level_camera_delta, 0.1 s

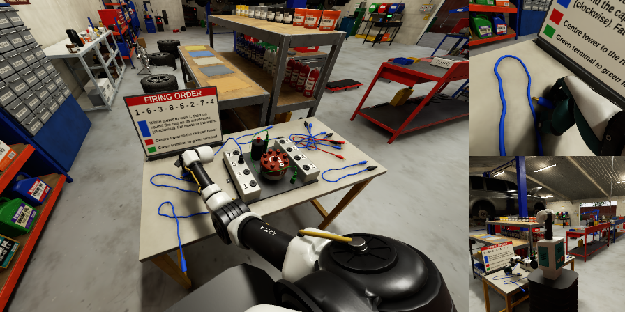R -236 652 536, -20 97 -16, -61 0 80, 19, tips 17 23 107, 17 70 108, 6 44 74, -10 40 66, -22 39 60. Base. Head -30 42. Camera 651, 1 69 72, 100 -1 0

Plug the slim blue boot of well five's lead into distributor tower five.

R500499500500500500499t500502500i500498500m500500500r500500500l500500500 B500500500
